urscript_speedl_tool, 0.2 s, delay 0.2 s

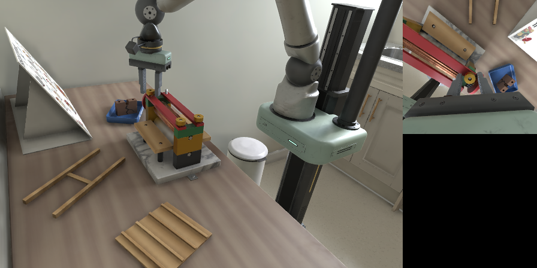R -125 338 817, 0 100 0, -95 0 30, 36. Base. Camera 506, 4 50 86, 100 -8 0

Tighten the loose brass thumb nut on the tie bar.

speedl(in_tool([0.000, 0.000, 0.000, 0.00, 0.00, -2.11]), a=5)
rq_move(171)
set_base([0.000, 0.000, 0.00])
